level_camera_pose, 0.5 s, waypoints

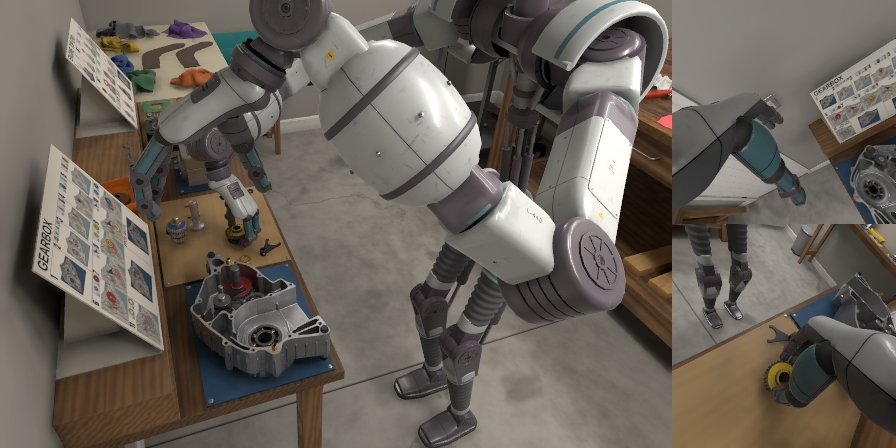R -237 860 1074, -16 97 16, 69 23 -69, 49, tips 22 23 153, 29 93 155, 6 92 154. L -156 374 548, 0 100 0, 94 0 35, 119, tips 22 14 152, 30 -130 154, 6 -130 154. Base. Camera 895, 2 61 79, 100 -3 0
R441715518484597516569523431049t500500500i500500500m500500500 L461594387500600500594500535119t500500500i500500500m500500500 B500500500

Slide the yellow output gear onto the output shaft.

R441715518484597516569522432049t499500500
